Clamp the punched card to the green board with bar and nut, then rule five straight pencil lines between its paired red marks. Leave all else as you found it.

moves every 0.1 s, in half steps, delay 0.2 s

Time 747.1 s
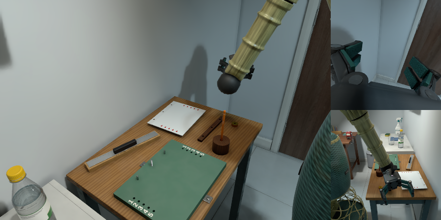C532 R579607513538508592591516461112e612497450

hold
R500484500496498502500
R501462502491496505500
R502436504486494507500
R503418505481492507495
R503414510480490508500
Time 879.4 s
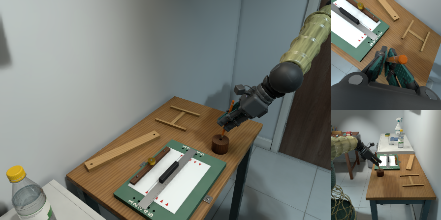C532 R546615416439577518527498596006e662547491

R429500435493486499500e419496475
R427500430493484499500e415500472
R424498429493484499500e414504471
R424498429493484499500e416508470
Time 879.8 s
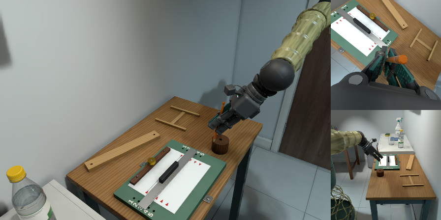C532 R535613405439578511519501598006e649545486

R423500427493484499500e417510467
R425500426493484499500e421512466
R426498428491484500500e423516465
R424498429491484500500e424518464
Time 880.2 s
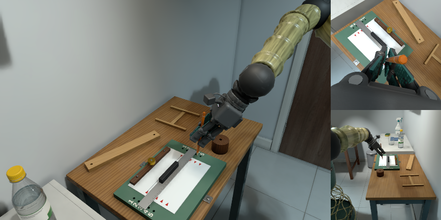C532 R519613390440580500508506600006e631545479

R425500431494484501500e425522461
R435508439494488501500e434524466
R447514451496492500500e446522472
R459526463498494501500e454522477
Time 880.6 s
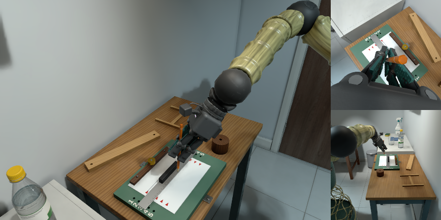C532 R503613375442581489497511599006e614549470

R467538471e462522480
R475538478
R482530484
R490516492
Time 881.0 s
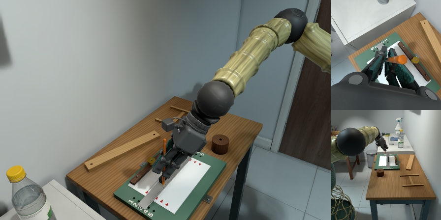C532 R493618366443581485492512599006e603553465

hold
hold
hold
hold
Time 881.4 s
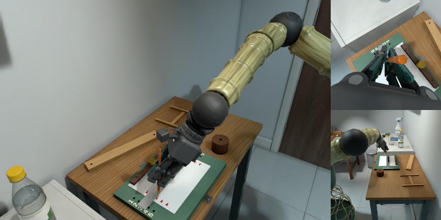C532 R490622364442580485492512599006e600555462

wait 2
R496506502
R494512505
R494512505
R495508504
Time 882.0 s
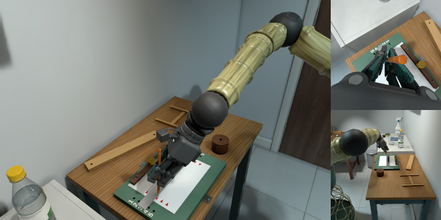C532 R490623364442580485492512599006e600555462

R496506502
R496506502
hold
hold
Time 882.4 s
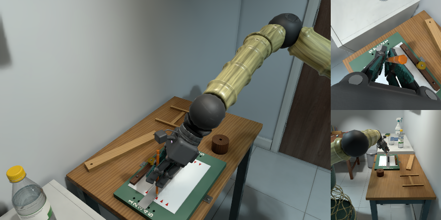C532 R489624365442580485492513599006e599556463

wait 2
R499506503
R503506507
R508506514500500500500
R512506521
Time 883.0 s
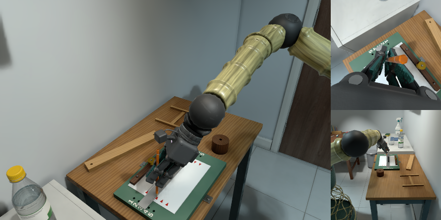C532 R489624365442580485492513599006e599556463

R514506522
R514506522
R514506522
R515506524
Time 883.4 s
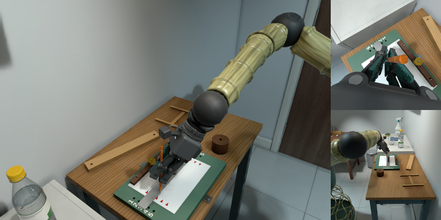C532 R492624369442580484492514599006e603556466

R515506524
R515506524
R515506524
R515506524
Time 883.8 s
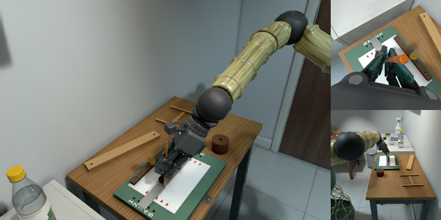C532 R495624374442580484492514599006e607556469

R514506522
R514506522
R515506524
R515506524
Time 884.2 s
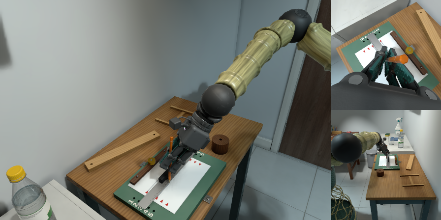C532 R498624378442580484492514599006e612555473

R515506524
R513506523
R514506522
R515506524
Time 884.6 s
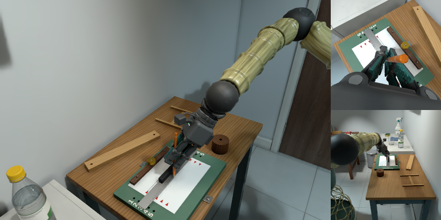C532 R502624383442580484492514599006e617554476

R515508524
R515506524
R515506524
R514506522
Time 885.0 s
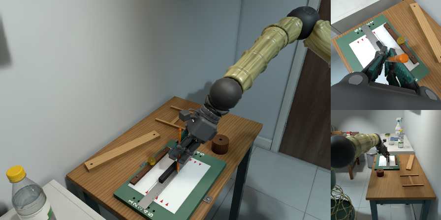C532 R505624387442580484492514599006e621554479

R514506522
R513506525
R513506525
R515506524
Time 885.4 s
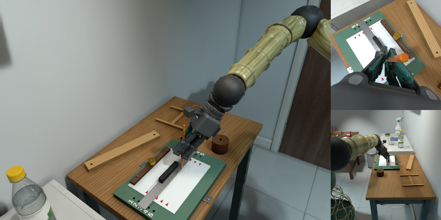C532 R508624392442580484492514599006e626554481

R515506524
R515506524
R514506522
R513506523
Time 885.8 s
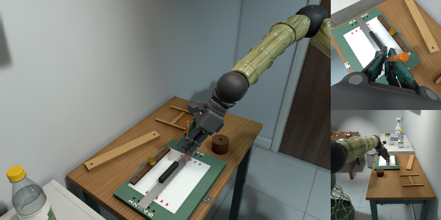C532 R512624397442580484492514599006e632554484

R512506521
R510506517
R508506512
R503506507
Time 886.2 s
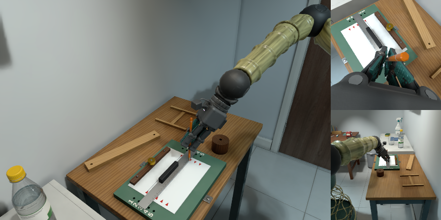C532 R515624401442580484492514599006e636554486

hold
hold
R502494499
R506484499
R510472502
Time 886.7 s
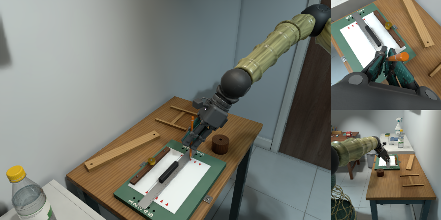C532 R515624402442580484492514599006e638554487

R514466507
R526470514e535494510
R540472521e549498517
R554474526503506501500e561488514
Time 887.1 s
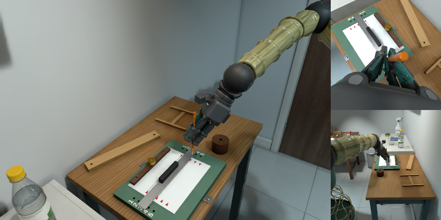C532 R518619403442580485492513599006e641551487

R562476529504512500500e563482509
R559484528509520500500e555474501
R554492528511526500500e542466492
R551496525511530500500e534464487
